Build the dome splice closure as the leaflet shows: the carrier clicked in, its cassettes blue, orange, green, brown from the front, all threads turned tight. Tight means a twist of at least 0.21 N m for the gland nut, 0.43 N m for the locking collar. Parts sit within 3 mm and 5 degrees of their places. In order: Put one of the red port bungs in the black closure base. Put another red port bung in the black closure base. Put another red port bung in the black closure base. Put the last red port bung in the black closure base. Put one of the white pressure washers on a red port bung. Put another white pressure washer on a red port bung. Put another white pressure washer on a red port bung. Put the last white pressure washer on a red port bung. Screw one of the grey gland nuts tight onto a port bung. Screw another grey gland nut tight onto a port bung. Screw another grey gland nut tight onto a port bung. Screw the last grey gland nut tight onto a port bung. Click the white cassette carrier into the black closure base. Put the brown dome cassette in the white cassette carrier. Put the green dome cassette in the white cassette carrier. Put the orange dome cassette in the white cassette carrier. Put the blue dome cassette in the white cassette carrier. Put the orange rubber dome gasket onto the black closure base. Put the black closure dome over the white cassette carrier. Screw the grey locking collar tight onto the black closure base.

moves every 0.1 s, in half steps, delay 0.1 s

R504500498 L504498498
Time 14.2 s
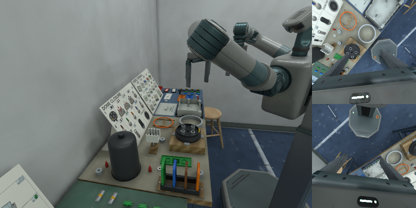C524 R626572519500600500416500445128e679518585 L555571471500600499584501555128e542507387

R502494500 L502494500
R502484500e494488500 L502482500e496488504
R502464500e496470500 L502464500e496468504
R504446498e496452500 L502446498e498452502
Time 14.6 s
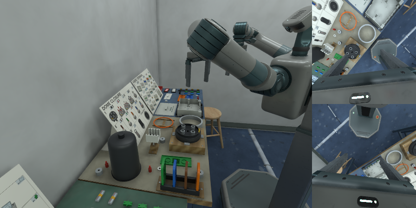C524 R626570519500600500416500445128e678518585 L554570471500600499584500555128e541507387

R504434498e496444498 L504434498e500444502
R504436498e496446498 L504436498e500444502
R502440498e496448498 L504438500e498446504
R504446500e496452500 L504446500e496450504
